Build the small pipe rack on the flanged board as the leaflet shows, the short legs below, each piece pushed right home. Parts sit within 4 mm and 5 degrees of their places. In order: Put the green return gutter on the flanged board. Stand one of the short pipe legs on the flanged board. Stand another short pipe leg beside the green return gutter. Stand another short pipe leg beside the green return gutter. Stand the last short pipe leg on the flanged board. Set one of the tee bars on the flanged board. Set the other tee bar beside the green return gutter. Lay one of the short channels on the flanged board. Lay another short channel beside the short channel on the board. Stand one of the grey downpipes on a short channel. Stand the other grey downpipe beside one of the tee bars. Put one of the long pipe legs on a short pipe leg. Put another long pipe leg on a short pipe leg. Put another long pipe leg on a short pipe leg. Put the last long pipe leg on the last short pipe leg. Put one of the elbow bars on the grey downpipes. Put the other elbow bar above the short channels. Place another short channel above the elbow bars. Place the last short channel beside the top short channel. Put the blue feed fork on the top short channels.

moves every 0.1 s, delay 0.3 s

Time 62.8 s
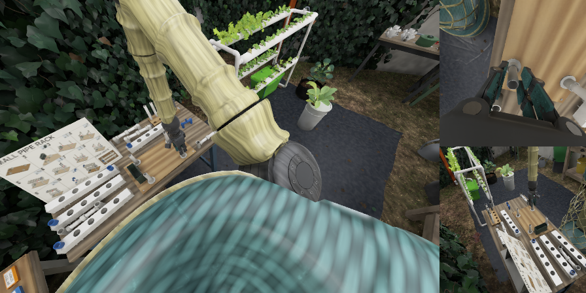C556 R438693367500600499428500570028e450516362

R511467509
R521472518
R531486528
R538499534500500500512
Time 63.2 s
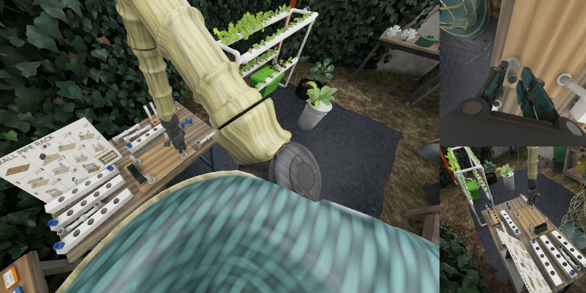C556 R439685368500600499428500570028e458507362

R541506536
R540508535
R540510534
R539511534501501499500
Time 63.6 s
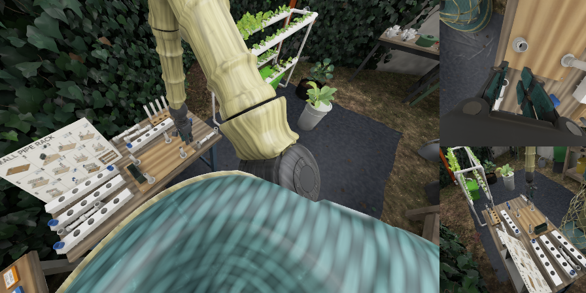C556 R453680381499600499428500570035e477505373

R535513531
R528514524
R517514514
R506513505
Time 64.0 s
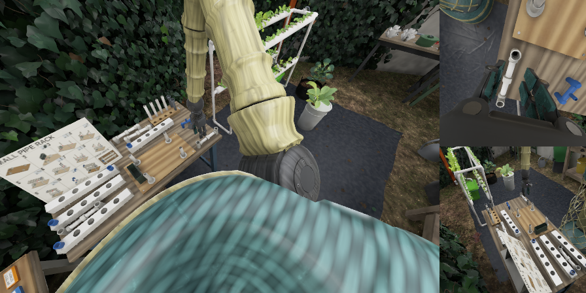C556 R472686397500600499429500570040e495511384

R500508501
R499504499
hold
hold
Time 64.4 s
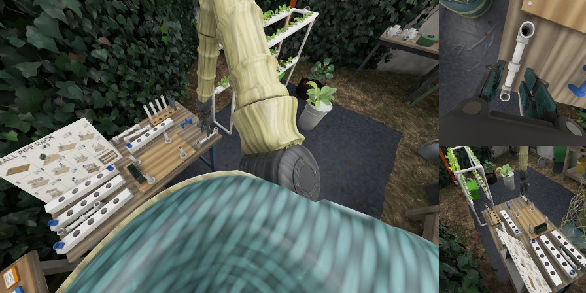C556 R477692401500600500429500570040e497516387

hold
hold
hold
hold
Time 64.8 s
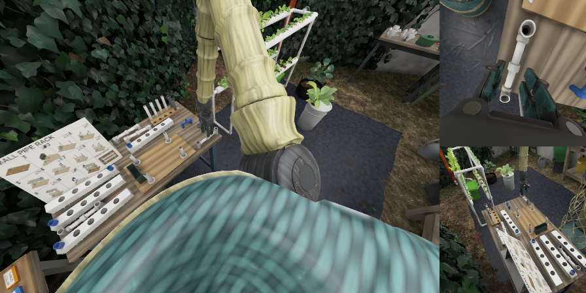C556 R477692401500600500429500570040e496516387

hold
R499499499
hold
hold
hold
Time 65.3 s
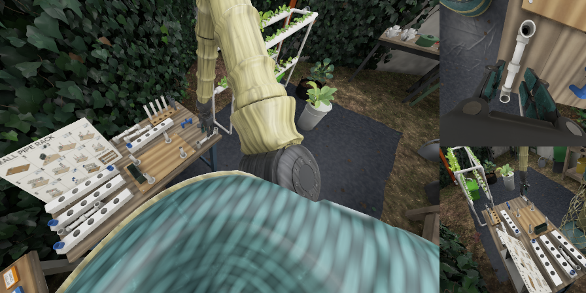C556 R477692401500600500429500570040e496516387

R498510499
R497520500
R498525500
R499525500
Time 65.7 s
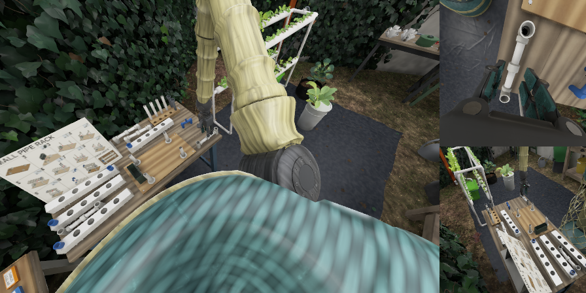C556 R476693401500600500429500570040e494518388

R500523499
R500518499
R500509500
R499503499
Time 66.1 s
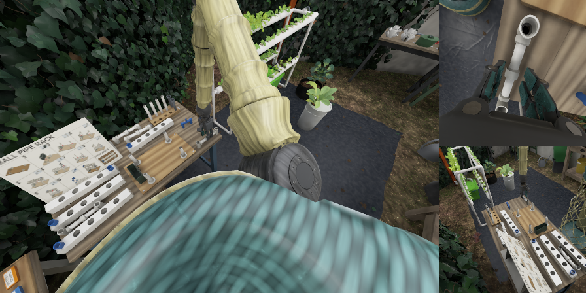C556 R476703401500600500429500570040e488527390

hold
R500499499500500500460
hold
hold
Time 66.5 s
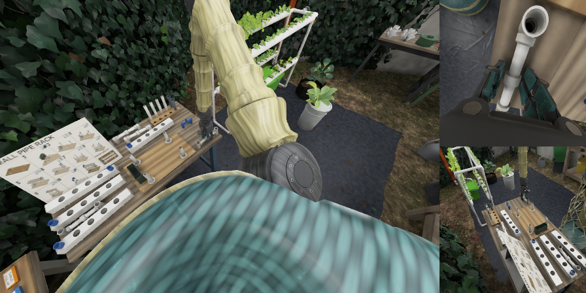C556 R476707401500600500429500570040e486530390

hold
hold
hold
R497488498500503500500
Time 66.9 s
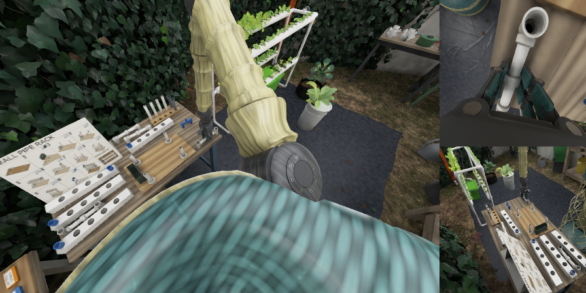C556 R476707401500600500429500570028e487530391

R494477497500506500500
R489474494500511500500
R484477491500516500500
R482480491500518500500
R483482492500518500500
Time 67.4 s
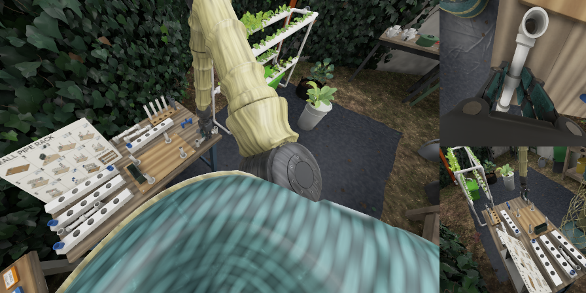C556 R474701400500600500434500575028e487523388

R485483492500518500500
R486484491500518500500
R485484492500518500500
R484484493500518500500
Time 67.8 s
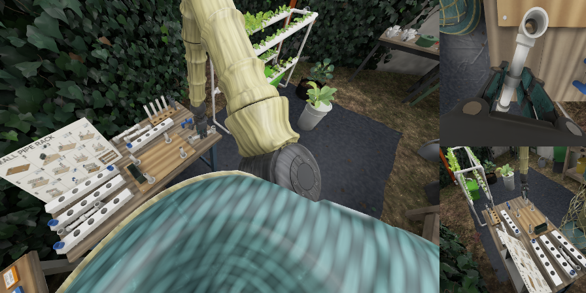C556 R466692396500600500459500591028e482515382

R486486492499518500500
R487486492500518500500
R487485493500518500500
R486485493500518500500
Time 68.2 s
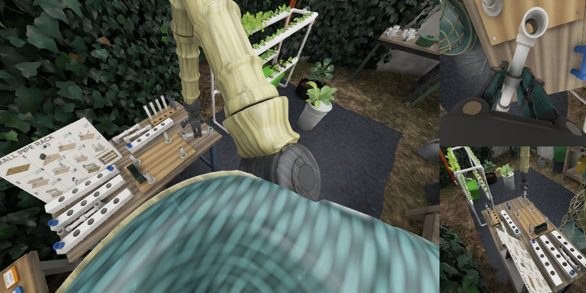C556 R460685393500600500486500599028e478509377

R486486493500518500500
R486486493500518500500
R485486493500518500500
R485486492500518500500
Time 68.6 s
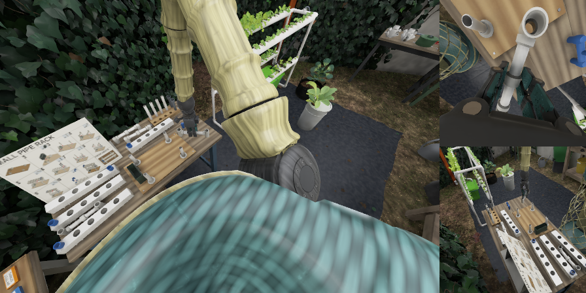C556 R455680391500600500511500599028e474504370

R485485491499518500500
R485485492499517501500
R484486492500517501500
R484486492500518500500
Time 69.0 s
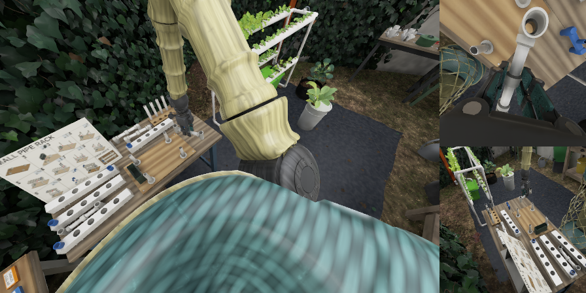C556 R448674387500600500538500593028e469499364

R484488492500516499500
R486492492500513500500
R492500495500508500500
R497506498500504500500
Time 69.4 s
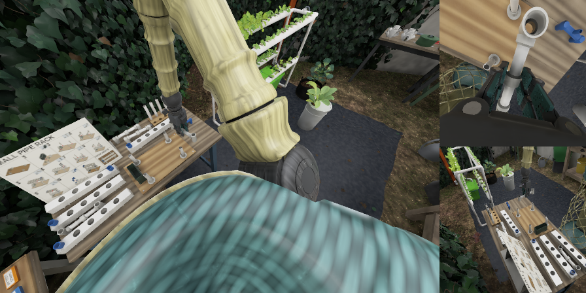C556 R441667384500600500561500579028e464494356

R499507500
R499504500
hold
hold
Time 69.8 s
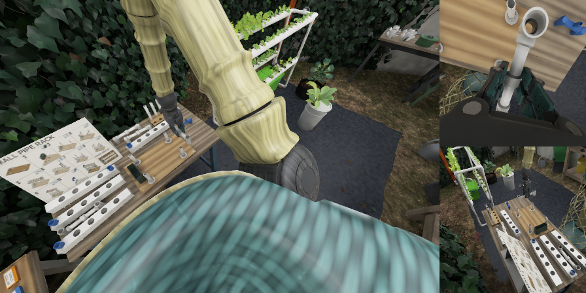C556 R438668382500600500570500572028e461495355

hold
hold
hold
hold
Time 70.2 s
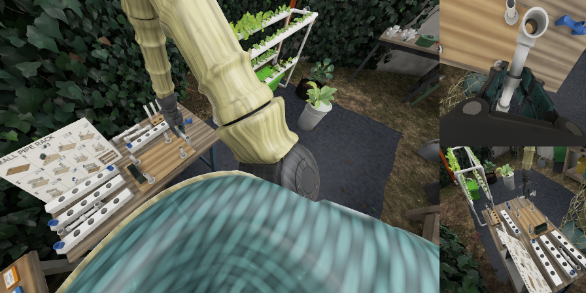C556 R438669382500600500569500572028e461496355

R488501500
R475504500
R467508500
R466511500
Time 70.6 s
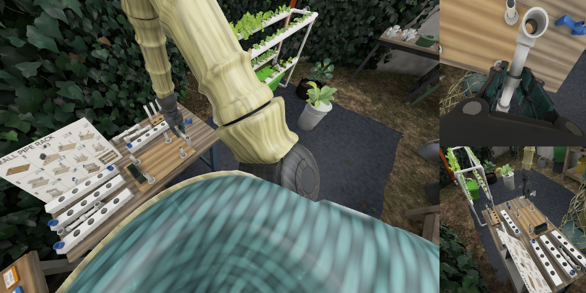C556 R434669382500600500569500572028e460496355

R477514500
R490516500
R498516500
R500515500
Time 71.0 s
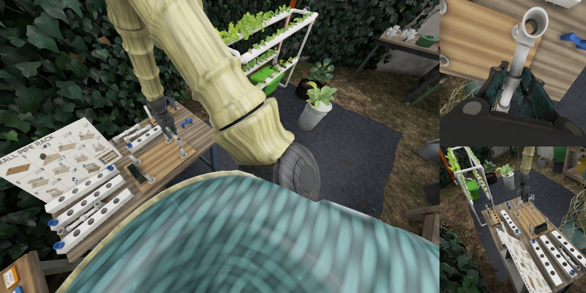C556 R424674383501600500569500572028e451503353

R500516499
R500516499
R500517499
R500517500
